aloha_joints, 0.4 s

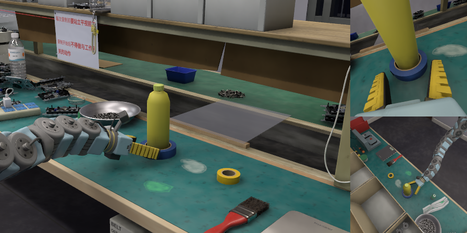R joints -59 3 16 18 -27 -13 -112, 721 304 27, 90 23 -37, 25 -97 0, 92. Torso joints 262. Base. Camera 288 -794 524, 41 85 -32, 90 -43 2
[-1.029, 0.058, 0.287, 0.316, -0.478, -0.220, -1.953, 1.00, 0.262, 0.000, 0.000, 0.000]

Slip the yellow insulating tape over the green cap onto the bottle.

[-0.950, 0.018, 0.325, 0.403, -0.203, -0.314, -2.106, 1.00, 0.260, 0.000, 0.000, 0.000]
